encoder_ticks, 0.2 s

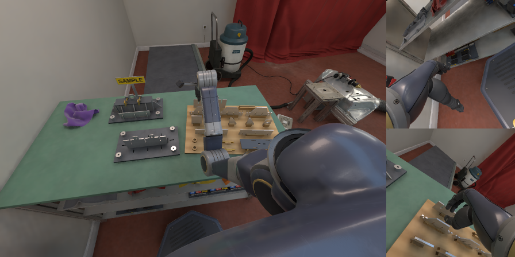R joints 1 38 16 88 -16 -81 5, 603 -338 1015, 10 -5 -99, 89 -44 12, 14, tips 15 32 124, 24 61 125, 6 61 125, -10 40 66, -21 39 59. L joints -26 -31 8 37 17 30 4, 92 271 523, 0 0 -100, -100 0 0, 96, tips 15 12 123, 21 -106 124, 4 -106 125, -13 -107 122, -28 -104 102. Torso joints 651. Base. Head -28 52. Camera 98 -35 1504, 54 -29 -79, -47 -88 0
2058,2482,2225,3046,1866,1130,2108,14,15,32,124,24,61,125,6,61,125,-10,40,66,-21,39,59,1751,1690,2135,2469,2237,2393,2091,96,15,12,123,21,-106,124,4,-106,125,-13,-107,122,-28,-104,102,651,0,0,2048,1729,2644

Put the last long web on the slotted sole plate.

2119,2521,2243,2977,1887,1164,2062,14,15,33,124,23,61,125,6,61,125,-10,40,66,-21,39,59,1752,1690,2135,2469,2237,2393,2090,96,15,12,123,21,-106,124,4,-106,125,-13,-107,122,-28,-104,102,651,0,0,2048,1731,2644
